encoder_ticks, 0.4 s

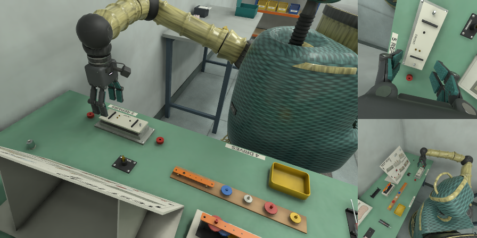R joints 109 25 88 103 108 92 -75, 665 57 914, 1 0 -100, 45 89 1, 76. Torso joints 408. Camera 514 632 1329, -11 -76 -64, -99 10 6
3288,2329,3055,3218,3274,3096,1195,76,408

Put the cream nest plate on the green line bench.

3293,2312,3053,3265,3287,3074,1284,76,408
